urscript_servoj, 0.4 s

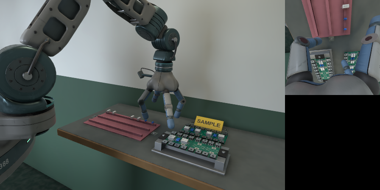R joints -8 -24 28 98 -1 53 28, 568 246 84, 0 2 -100, 100 9 0, 94, tips 0 -55 157, 124 0 138, 0 58 158, -124 0 138. Torso joints 558. Base. Camera 455 -417 341, 6 96 -27, 100 -6 3
servoj([-0.1374, -0.4273, 0.4868, 1.7125, -0.0211, 0.9318, 0.4914])
rq_move(105)
set_thumb([0.000, -0.055, 0.157])
set_index([0.124, 0.000, 0.138])
set_middle([0.000, 0.058, 0.158])
set_ring([-0.124, 0.000, 0.138])
set_torso([0.558])
set_base([0.000, 0.000, 0.0000])

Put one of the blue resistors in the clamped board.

servoj([-0.1404, -0.5642, 0.5494, 1.6262, -0.0618, 0.9657, 0.0795])
rq_move(163)
set_thumb([0.000, -0.035, 0.133])
set_middle([0.000, 0.040, 0.142])
set_torso([0.557])
set_base([0.000, 0.000, 0.0001])
